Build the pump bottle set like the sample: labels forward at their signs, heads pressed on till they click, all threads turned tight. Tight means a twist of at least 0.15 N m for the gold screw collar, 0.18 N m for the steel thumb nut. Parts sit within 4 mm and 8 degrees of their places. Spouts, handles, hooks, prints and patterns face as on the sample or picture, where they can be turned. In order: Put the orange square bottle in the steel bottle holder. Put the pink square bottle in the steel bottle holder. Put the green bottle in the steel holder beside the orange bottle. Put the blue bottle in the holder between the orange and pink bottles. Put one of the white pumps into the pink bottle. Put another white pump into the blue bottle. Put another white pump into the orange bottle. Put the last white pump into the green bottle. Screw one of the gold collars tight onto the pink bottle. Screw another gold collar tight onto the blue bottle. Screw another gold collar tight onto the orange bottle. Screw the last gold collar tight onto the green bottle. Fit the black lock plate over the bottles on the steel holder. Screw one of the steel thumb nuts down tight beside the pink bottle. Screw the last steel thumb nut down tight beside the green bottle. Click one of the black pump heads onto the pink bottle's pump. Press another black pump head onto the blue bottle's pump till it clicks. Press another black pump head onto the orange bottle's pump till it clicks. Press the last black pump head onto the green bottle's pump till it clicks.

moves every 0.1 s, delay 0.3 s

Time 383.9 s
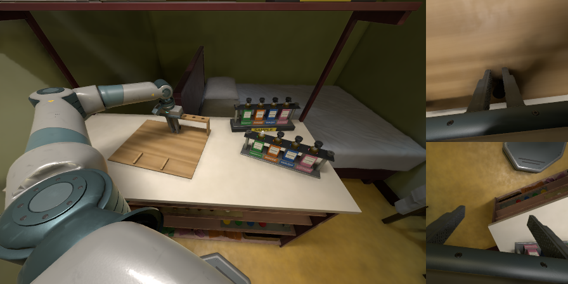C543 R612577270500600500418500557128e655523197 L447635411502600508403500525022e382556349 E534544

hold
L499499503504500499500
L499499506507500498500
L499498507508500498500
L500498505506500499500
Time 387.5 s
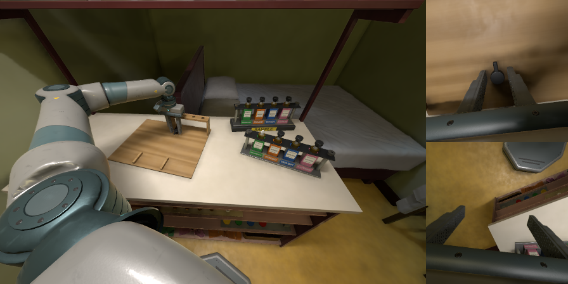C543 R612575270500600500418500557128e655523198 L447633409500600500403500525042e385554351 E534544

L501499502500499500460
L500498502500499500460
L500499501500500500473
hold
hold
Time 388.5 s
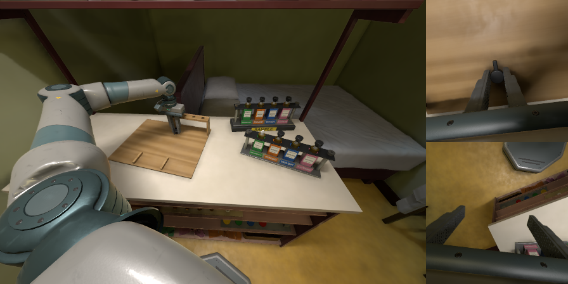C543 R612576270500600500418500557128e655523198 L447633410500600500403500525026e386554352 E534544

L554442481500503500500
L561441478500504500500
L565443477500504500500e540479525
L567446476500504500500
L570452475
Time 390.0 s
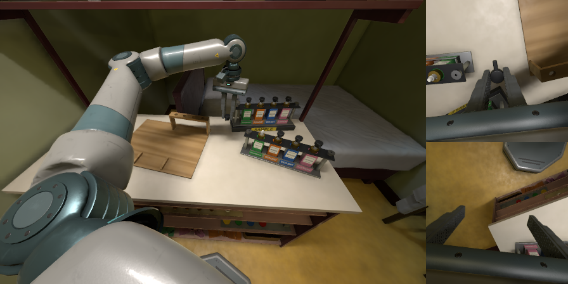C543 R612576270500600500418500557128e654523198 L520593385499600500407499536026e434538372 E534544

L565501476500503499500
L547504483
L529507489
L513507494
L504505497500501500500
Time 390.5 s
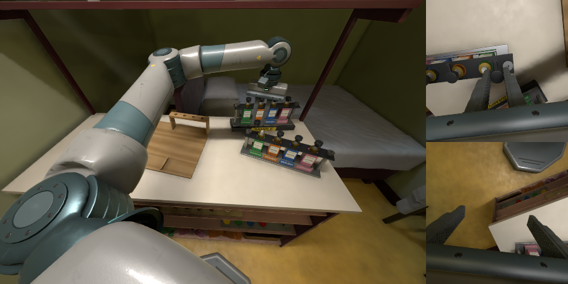C543 R612576270500600500418500557128e654523198 L550593375499600500408500540026e464536373 E534544

L500502499
hold
hold
hold
hold
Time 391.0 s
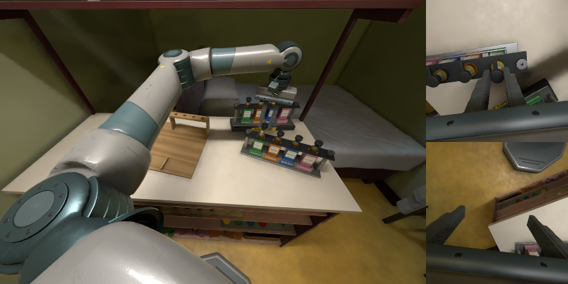C543 R612576270500600500418500557128e654523197 L556595372500600500409500541026e471537372 E534544

L498499500
L497499500
hold
L497499500
hold
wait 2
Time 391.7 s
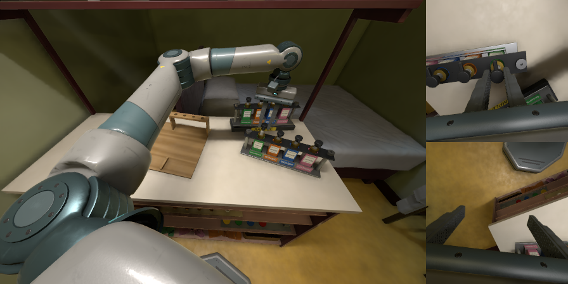C543 R612576270500600500418500557128e654523197 L556595373499600500409500541026e471537372 E534544

L498502499
L498505498500501499500
L498506498
L498505499
L499504499500501500500
L499503499
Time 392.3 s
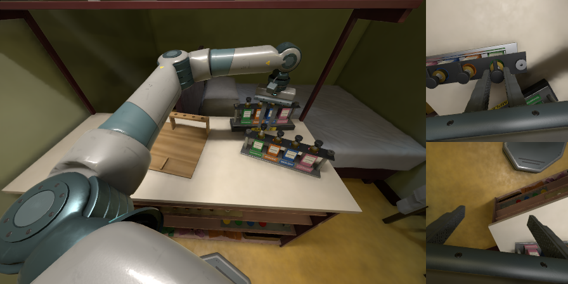C543 R612576270500600500418500557128e654523197 L555596373500600500409500542026e471537372 E534544

L499503499
L499503499
hold
hold
hold
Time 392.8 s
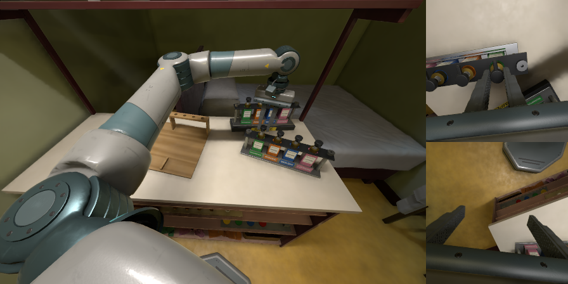C543 R612576270500600500418500557128e654523197 L555598372500600500409500542026e470538372 E534544

L499508500
L498514500
L498518500
L498520500
L499519500
hold
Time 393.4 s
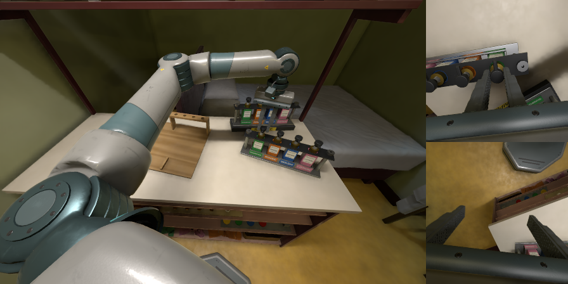C543 R612576270500600500418500557128e654523198 L555599373500600500409500542026e470539373 E534544

hold
L498515500
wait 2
L498507500
L498500500
L498497500
L498496499
L498496499
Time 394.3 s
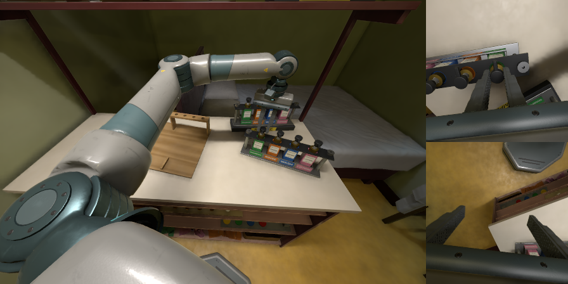C543 R612576270500600500418500557128e655524199 L556601373501600501409500542026e471540374 E534544

hold
hold
hold
hold
L499499499
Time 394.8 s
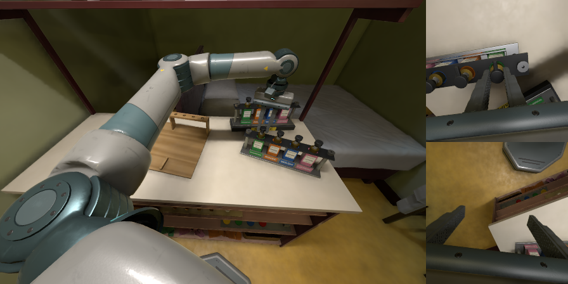C543 R612576270500600500418500557128e654523197 L555600372500600500409500542026e470540372 E534544

L499500499500500500512
hold
hold
hold
L499498500
L498487500
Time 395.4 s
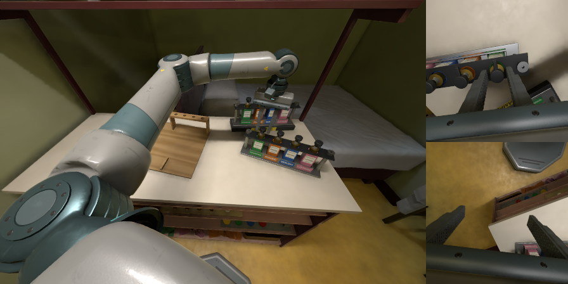C543 R612576270500600500418500557128e654523197 L555600372500600500409500542038e470540373 E534544

L496473500500500500532
L487457501
L474449502
L457451505
L443460507
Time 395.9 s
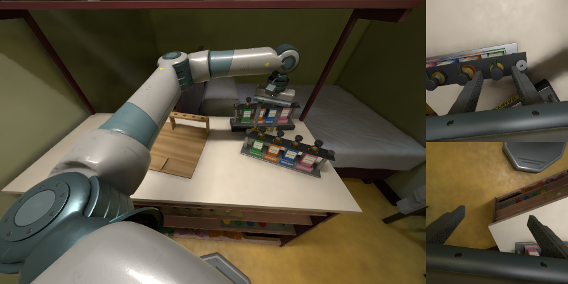C543 R612576270500600500418500557128e654523197 L555596372500600500409500542070e470538372 E534544

L433475509e441490501
L431486509500500500500
L442495507
L459498505
L477499502
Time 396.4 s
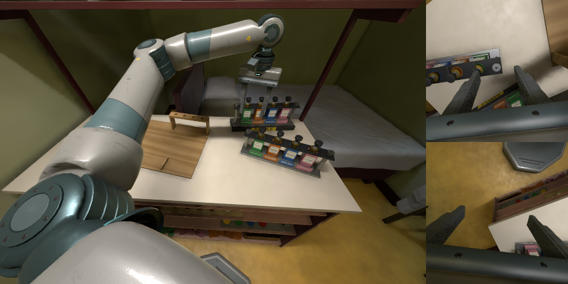C543 R612576270500600500418500557128e654523197 L536580375500600500409500542070e455531373 E534544

hold
hold
hold
hold
hold
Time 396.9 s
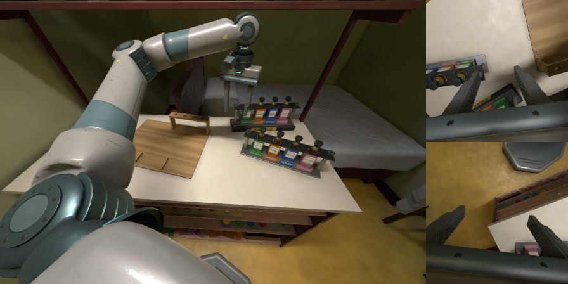C543 R612576270500600500418500557128e654523198 L523579377500600500409500542070e440531372 E534544

hold
hold
hold
hold
hold
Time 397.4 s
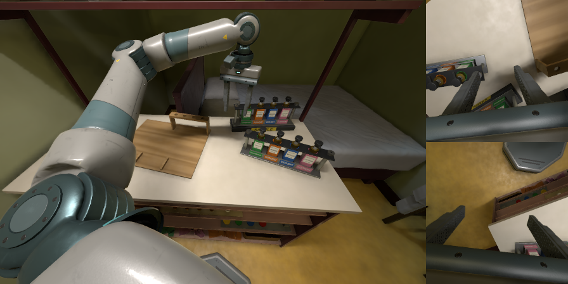C543 R612576270500600500418500557128e654523198 L523579377500600500409500542070e440531372 E534544

hold
hold
hold
hold
hold
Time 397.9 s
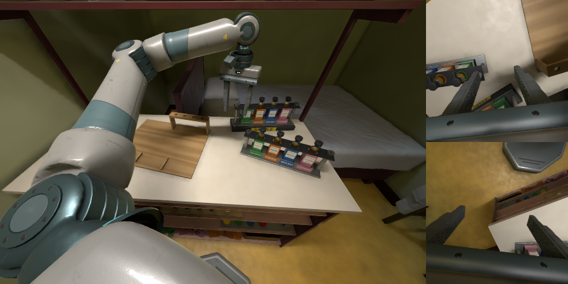C543 R612576270500600500418500557128e654523198 L523579377500600500409500542070e440531372 E534544

done
